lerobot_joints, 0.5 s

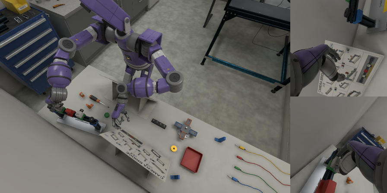R joints 125 5 -123 50 -93 94 -61, 639 -145 232, 0 -2 -100, 20 -98 2, 24, tips 15 27 124, 24 67 125, 6 67 125, -10 43 55. L joints 118 60 -105 125 34 -80 42, 515 277 222, 20 59 -78, -95 32 -1, 53, tips 15 -12 124, 23 -81 125, 6 -81 125, -10 -40 66. Torso joints 461. Base. Camera 725 544 1063, -45 -25 -85, -50 87 1
{"right_j1.pos": 125.4, "right_j2.pos": 4.8, "right_j3.pos": -122.6, "right_j4.pos": 50.1, "right_j5.pos": -92.9, "right_j6.pos": 93.9, "right_j7.pos": -60.9, "right_grip.pos": 25, "right_thumb_x.pos": 15.2, "right_thumb_y.pos": 27.4, "right_thumb_z.pos": 123.8, "right_index_x.pos": 23.8, "right_index_y.pos": 66.6, "right_index_z.pos": 125.2, "right_middle_x.pos": 6.0, "right_middle_y.pos": 66.8, "right_middle_z.pos": 124.9, "right_ring_x.pos": -10.1, "right_ring_y.pos": 42.8, "right_ring_z.pos": 55.3, "left_j1.pos": 117.7, "left_j2.pos": 60.5, "left_j3.pos": -105.1, "left_j4.pos": 125.1, "left_j5.pos": 33.6, "left_j6.pos": -80.1, "left_j7.pos": 42.4, "left_grip.pos": 56, "left_thumb_x.pos": 14.6, "left_thumb_y.pos": -12.5, "left_thumb_z.pos": 124.2, "left_index_x.pos": 23.4, "left_index_y.pos": -80.6, "left_index_z.pos": 125.1, "left_middle_x.pos": 6.3, "left_middle_y.pos": -81.0, "left_middle_z.pos": 124.7, "left_ring_x.pos": -9.9, "left_ring_y.pos": -40.3, "left_ring_z.pos": 66.0, "t1.pos": 460.6, "forward.pos": 0.0, "left.pos": 0.0, "turn_left.pos": 0.0}

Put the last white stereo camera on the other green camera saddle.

{"right_j1.pos": 125.5, "right_j2.pos": 4.9, "right_j3.pos": -122.5, "right_j4.pos": 50.2, "right_j5.pos": -92.9, "right_j6.pos": 94.0, "right_j7.pos": -61.0, "right_grip.pos": 29, "right_thumb_x.pos": 15.3, "right_thumb_y.pos": 25.9, "right_thumb_z.pos": 124.0, "right_index_x.pos": 23.7, "right_index_y.pos": 68.6, "right_index_z.pos": 125.4, "right_middle_x.pos": 6.1, "right_middle_y.pos": 67.9, "right_middle_z.pos": 125.0, "right_ring_x.pos": -10.0, "right_ring_y.pos": 42.0, "right_ring_z.pos": 55.9, "left_j1.pos": 117.8, "left_j2.pos": 60.5, "left_j3.pos": -105.1, "left_j4.pos": 125.1, "left_j5.pos": 33.6, "left_j6.pos": -80.2, "left_j7.pos": 42.4, "left_grip.pos": 56, "left_thumb_x.pos": 14.7, "left_thumb_y.pos": -12.9, "left_thumb_z.pos": 124.2, "left_index_x.pos": 23.4, "left_index_y.pos": -80.2, "left_index_z.pos": 125.1, "left_middle_x.pos": 6.2, "left_middle_y.pos": -80.5, "left_middle_z.pos": 124.7, "left_ring_x.pos": -9.9, "left_ring_y.pos": -40.4, "left_ring_z.pos": 65.9, "t1.pos": 460.5, "forward.pos": 0.1, "left.pos": 0.0, "turn_left.pos": 0.0}
